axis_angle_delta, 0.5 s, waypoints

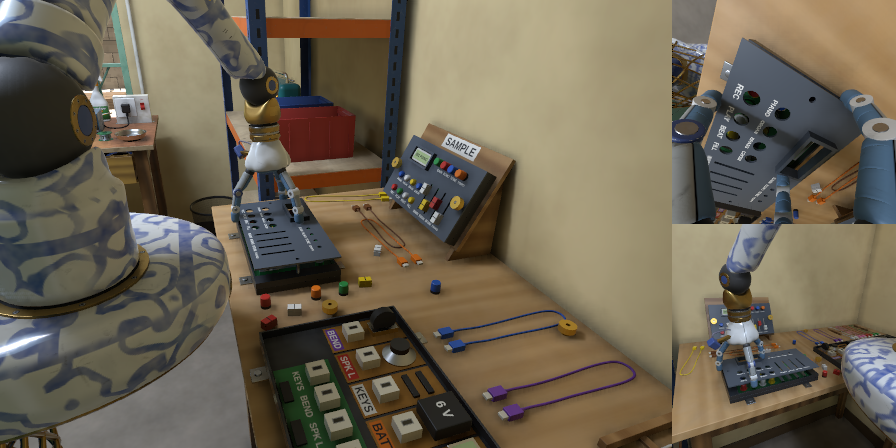R 352 352 56, 4 -8 -100, 100 1 4, 138, tips 0 -79 147, 67 36 147, -67 37 146. Base. Camera 200 -479 426, 30 85 -43, 95 -32 1

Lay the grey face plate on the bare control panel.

position: -0.2 -0.1 -0.8; rotation: -0.56 -0.48 0.68 0.6; gripper: 12.4; thumb: 0.1 0.7 0.2; index: -2.3 -0.6 0.4; middle: 2.4 -0.7 0.4
base: 0.0 0.0 0.0
